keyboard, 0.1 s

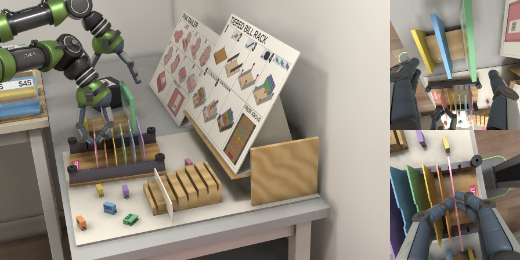R -291 599 1310, -3 95 -32, -99 -8 -13, 0, tips 0 -7 144, 12 7 146, -12 7 146. L -271 526 1559, 0 100 0, 100 0 1, 126, tips 0 75 145, 12 -74 146, -12 -74 147. Base. Camera 691, -2 41 91, 100 5 0

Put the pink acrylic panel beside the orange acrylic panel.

R> f2
